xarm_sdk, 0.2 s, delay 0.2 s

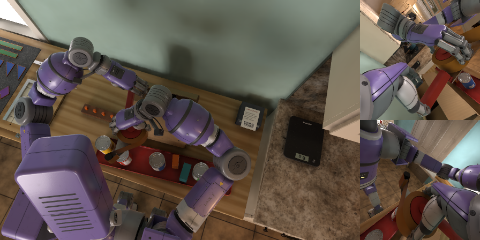R 353 13 419, 0 0 -100, -34 94 0, 96, tips 14 -10 123, 22 107 122, 5 104 126, -12 100 122. L 492 58 434, 14 -14 -98, 14 98 -12, 66, tips 14 -6 125, 21 -87 125, 4 -87 125, -13 -89 121. Base. Camera 154 -210 1219, 33 9 -94, 26 -96 1
right.set_servo_cartesian([353.4, 13.1, 419.0, -180.0, -0.1, -160.1])
right.set_gripper_position(850)
right.move_thumb(14.3, -10.1, 122.6)
right.move_index(22.2, 107.4, 122.4)
right.move_middle(4.8, 104.5, 126.1)
right.move_ring(-12.0, 100.1, 122.3)
left.set_servo_cartesian([492.3, 58.3, 434.1, -173.0, 8.9, 172.8])
left.set_gripper_position(586)
left.move_thumb(14.5, -6.1, 124.6)
left.move_index(21.1, -87.2, 125.3)
left.move_middle(3.9, -87.4, 125.1)
left.move_ring(-12.6, -88.5, 121.2)
base.move(0.0, 0.0, 0.0)

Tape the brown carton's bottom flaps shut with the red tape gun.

right.set_servo_cartesian([353.1, 12.9, 420.0, -180.0, 0.0, -160.1])
right.set_gripper_position(779)
right.move_thumb(13.1, 24.3, 123.6)
right.move_index(19.3, 75.5, 127.1)
right.move_middle(5.2, 79.0, 125.7)
right.move_ring(-10.7, 94.4, 123.2)
left.set_servo_cartesian([492.1, 58.2, 434.2, -173.0, 8.9, 172.8])
left.set_gripper_position(590)
left.move_thumb(14.6, -5.8, 124.6)
left.move_index(21.0, -87.5, 125.3)
left.move_middle(3.8, -87.8, 125.1)
left.move_ring(-12.6, -88.3, 121.2)
base.move(0.0, -25.0, 0.2)
